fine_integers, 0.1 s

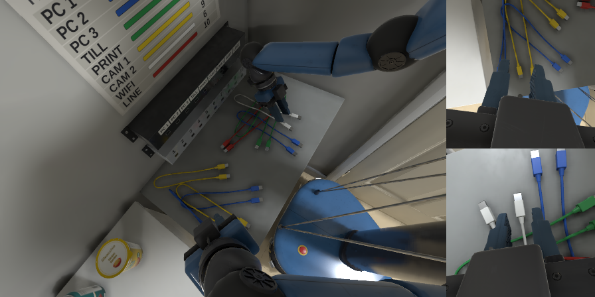R 434 -137 860, -57 6 -82, 10 99 1, 29. L 383 288 1056, 46 -15 -87, -31 -95 0, 28. Base. Camera 308 269 1464, 34 -29 -90, -81 -57 -13
43365,-13674,86034,-1296,-25288,-479,2851,38346,28760,105640,29319,-4665,7594,2819,0,0,0

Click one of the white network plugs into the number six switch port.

43197,-13695,85773,-1356,-25316,-469,2851,38341,28765,105644,29316,-4665,7598,2819,-1,14,2
